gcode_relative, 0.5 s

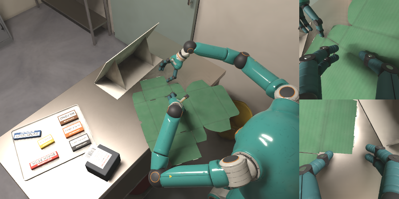R 713 -94 25, 35 42 -84, 91 -36 20, 69, tips 0 -44 145, 12 43 146, -12 43 146. L 531 18 33, 40 -66 -63, -86 -4 -50, 42, tips 0 29 145, 12 -30 147, -12 -30 147. Base. Camera 63 755 1158, 41 -45 -79, -74 -67 0

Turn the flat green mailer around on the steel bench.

T1 G91 G1 X19.1 Y82.2 Z-0.7 A-1.9 B1.4 C5.9 S70.5
T2 G91 G1 X-0.2 Y0.3 Z0.6 A0.0 B0.0 C0.0 S52.8
T2 M100 (thumb) 0.0 1.2 0.1
